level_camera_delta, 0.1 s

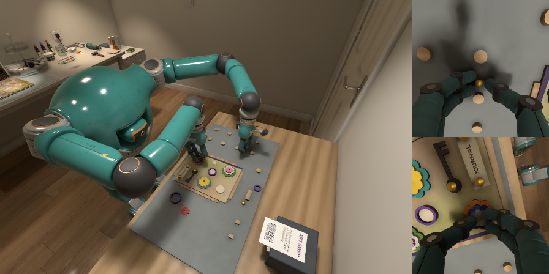R -52 599 545, 0 100 0, -72 0 70, 9, tips 0 -13 145, 12 13 146, -12 14 147. L 144 615 596, 0 100 0, -47 0 -88, 12, tips 0 15 145, 12 -14 147, -12 -14 146. Base. Camera 641, -2 67 74, 100 3 0

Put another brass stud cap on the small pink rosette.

R500503500500500500491t500503499i500498499m500497499 L500503500500500500494t500497500i500503500m500502500 B500500500
